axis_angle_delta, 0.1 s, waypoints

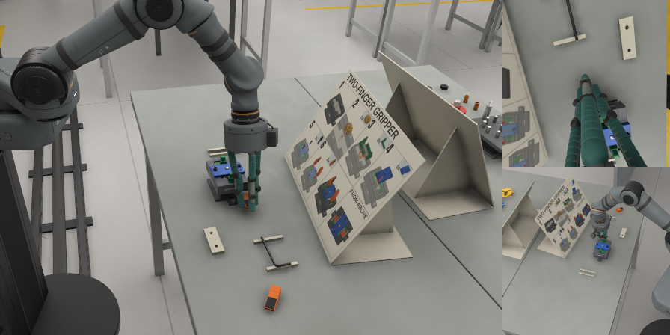R 613 -123 33, 9 -26 -96, -68 -72 13, 24. Base. Camera 571 -1046 777, 4 82 -57, 100 -1 6

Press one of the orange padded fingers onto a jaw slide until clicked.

position: -0.3 1.2 0.2; rotation: 0.51 -0.05 -0.86 0.8; gripper: 1.7
base: 0.0 0.0 0.0
